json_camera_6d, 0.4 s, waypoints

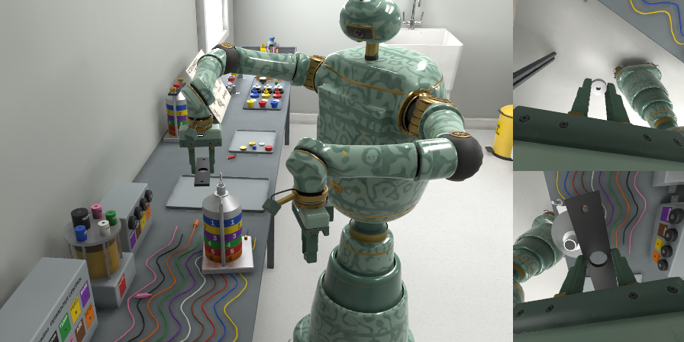R -147 -7 1419, 1 90 43, -100 3 -4, 39. L 110 168 1069, 4 90 44, -18 -43 88, 22. Base. Camera 920, -1 -89 -45
{"right": {"position": [-0.147, -0.007, 1.419], "rotation": [0.054, 0.433, -0.900, -0.998, 0.034, -0.043], "gripper": 0.039}, "left": {"position": [0.110, 0.168, 1.069], "rotation": [-0.983, 0.115, -0.146, -0.181, -0.430, 0.884], "gripper": 0.022}, "base": [0.000, 0.000, 0.000]}

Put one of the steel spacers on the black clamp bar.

{"right": {"position": [-0.101, 0.014, 1.412], "rotation": [0.055, 0.434, -0.899, -0.998, 0.036, -0.043], "gripper": 0.001}, "left": {"position": [0.110, 0.168, 1.069], "rotation": [-0.983, 0.114, -0.146, -0.181, -0.431, 0.884], "gripper": 0.000}, "base": [0.000, 0.000, 0.000]}
